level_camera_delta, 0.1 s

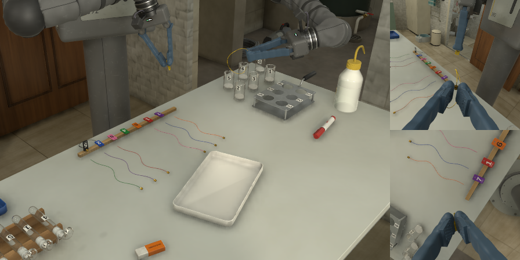R -73 579 1332, 31 95 -4, -94 31 12, 0. L 175 555 1337, -96 28 -3, -4 0 100, 4. Camera 753, 1 52 85, 100 -2 0

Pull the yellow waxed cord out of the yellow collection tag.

R500500500500500500499 L500500500500500500496
